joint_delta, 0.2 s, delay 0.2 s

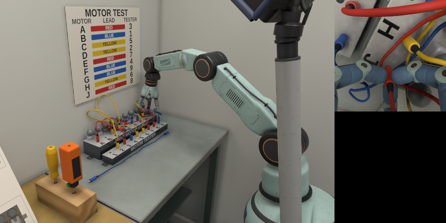R joints 16 41 53 6 68 -18, 631 -174 78, 12 1 -99, 99 0 12, 7, tips 0 -13 132, 9 5 132, -9 5 132. Torso joints 136. Base. Camera -106 853 587, 48 -79 -37, -85 -53 3

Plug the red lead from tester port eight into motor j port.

R500503508501487498497t500517488i479488480m520488481 B500500500
